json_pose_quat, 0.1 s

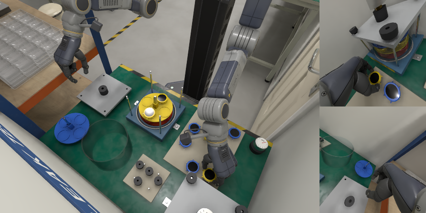R 559 -204 174, 0 9 -100, 100 -1 0, 22, tips 15 21 125, 15 72 126, 6 44 74, -10 40 66, -21 40 59. L 566 344 38, 13 -6 -99, -47 -89 0, 24, tips 15 -20 124, 15 -74 125, 6 -44 69, -10 -40 61, -21 -40 55. Base. Camera 783 305 691, -44 -32 -84, -56 83 -2
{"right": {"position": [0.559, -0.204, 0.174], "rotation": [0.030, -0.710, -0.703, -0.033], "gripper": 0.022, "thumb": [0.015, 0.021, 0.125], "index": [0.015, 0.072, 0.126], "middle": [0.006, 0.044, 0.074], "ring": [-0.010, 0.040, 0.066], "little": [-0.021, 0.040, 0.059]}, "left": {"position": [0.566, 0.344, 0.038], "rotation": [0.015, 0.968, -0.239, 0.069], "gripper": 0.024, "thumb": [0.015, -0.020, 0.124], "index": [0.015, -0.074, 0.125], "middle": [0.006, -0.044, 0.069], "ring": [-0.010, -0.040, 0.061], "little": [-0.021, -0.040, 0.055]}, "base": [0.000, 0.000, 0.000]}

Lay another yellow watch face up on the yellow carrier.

{"right": {"position": [0.559, -0.204, 0.173], "index": [0.015, 0.073, 0.126], "little": [-0.021, 0.039, 0.060]}, "left": {"position": [0.558, 0.324, 0.065], "rotation": [0.019, 0.955, -0.287, 0.067], "gripper": 0.009, "thumb": [0.016, -0.034, 0.122], "index": [0.016, -0.060, 0.123], "middle": [0.006, -0.044, 0.066], "ring": [-0.010, -0.041, 0.058], "little": [-0.021, -0.041, 0.053]}}
